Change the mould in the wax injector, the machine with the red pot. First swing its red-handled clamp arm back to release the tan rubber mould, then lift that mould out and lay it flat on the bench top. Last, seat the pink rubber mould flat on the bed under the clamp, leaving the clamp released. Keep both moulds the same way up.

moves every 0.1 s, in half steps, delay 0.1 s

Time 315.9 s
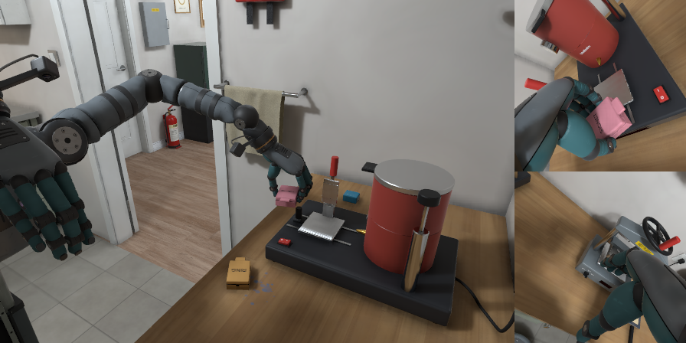C525 R430555337500600500585500448096t515488623i521606624m504606625r487607622l472604602e371499294 L515601435507599514410500543045t515485624i521424625m504426626r487427622l472430609e430542461

L539498479500534500500
L545510483501524497500
L550520481501514497500
L545532478500508500500
L533542485
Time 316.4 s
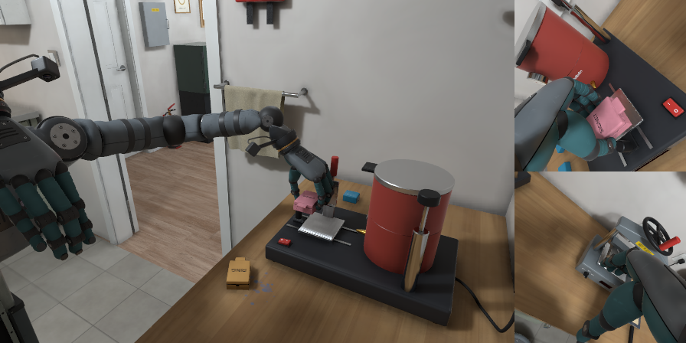C525 R430555338500600500585500448096t515488623i521606624m504606625r487607622l472604602e371499294 L528604429510599511422501562045t515485624i521424625m504426626r487427622l472430609e443568449

L519544495
L509538501
L501528504
L497520503
L496510501
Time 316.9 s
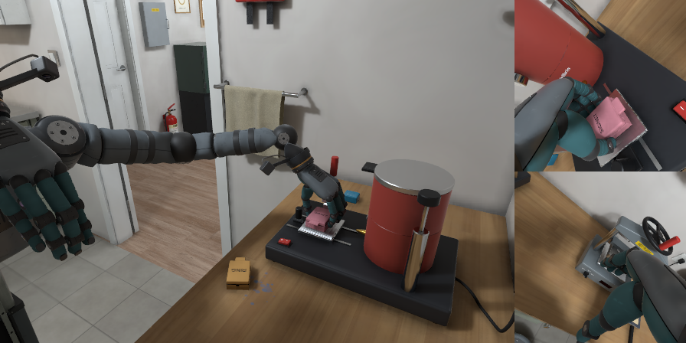C525 R430555337500600500585500448096t515488623i521606624m504606625r487607622l472604602e370499294 L533615428510599512422500563045t515485624i521424625m504426626r487427622l472430609e446573445

L496500500502500499500
L496500500
Lt501481497r500504499
Lt501485498i500508499m500505499r500503499
Lt500494500i500503500m500502500r500501500
L497498499t500501500i500499500m500499500r500499500
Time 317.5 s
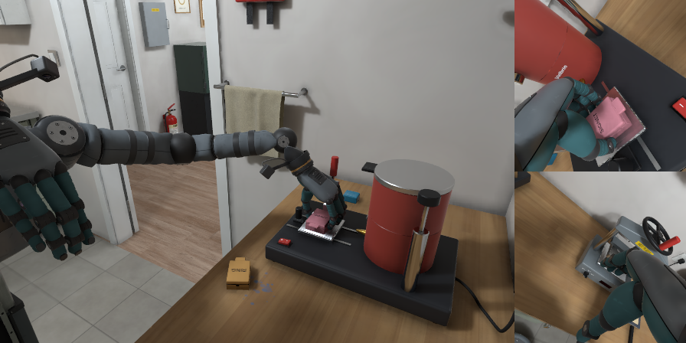C525 R430555337500600500585500448096t515488623i521606624m504606625r487607622l472604602e371499294 L533616428510599512422500563046t515486625i521424626m504426626r487427621l472430609e446573445

Lt500501500i500499500r500498500l500498500
L496498500t500501500i500498500m500498500r500497500l500497500
Lt500502500i500498500m500497500r500497500l500496500
Lt500504500i500495500m500494500r500494500l500494500
L496496500t500508500i500490500m500489500r500487500l500484500
L496492500t500510500i500488500m500487500r500485500l500482498
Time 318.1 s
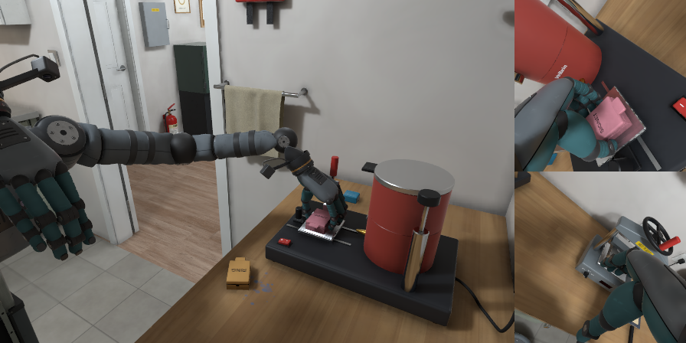C525 R430555337500600500585500448096t515488623i521606624m504606625r487607622l472604602e371499294 L533616428510599512422500563055t515490625i521419626m504420626r487421621l472423610e446573445

L494478496t500507500
L491460493
L480440488
L469424482
L458420474t500499500
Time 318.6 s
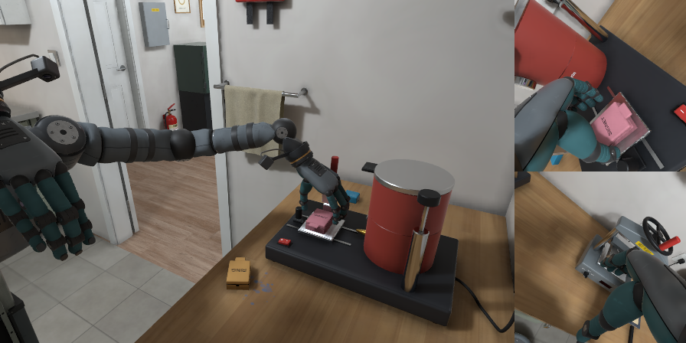C525 R430555337500600500585500448096t515488623i521606624m504606625r487607622l472604602e371499294 L531606426510599513422500563074t515498625i521409626m504409626r487408621l473411609e444568448

L447424467
L442438467
L448452471
L460466479
L473478485
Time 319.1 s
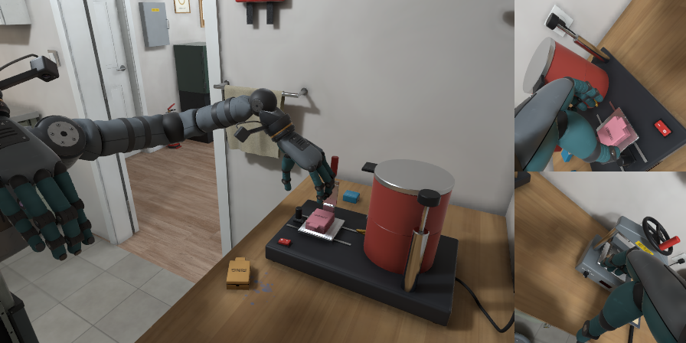C525 R430555337500600500585500448096t515488623i521606624m504606625r487607622l472604602e371499294 L518589418510599513422500563074t515498625i521409626m504409626r487408621l473411609e438560456

L484488491
hold
hold
hold
hold
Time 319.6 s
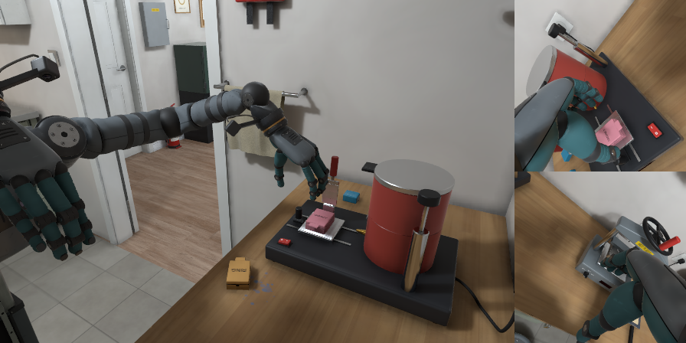C525 R430555337500600500585500448096t515488623i521606624m504606625r487607622l472604602e371499294 L516586417510599512422500563074t515498625i521409626m504409626r487408621l473411609e438559456

hold
hold
hold
hold
hold
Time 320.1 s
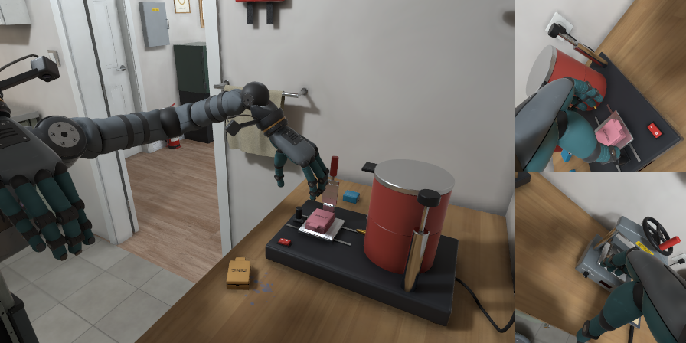C525 R430555337500600500585500448096t515488623i521606624m504606625r487607622l472604602e371499294 L516586417510599512422500563074t515498625i521409626m504409626r487408621l473411609e438559456

done
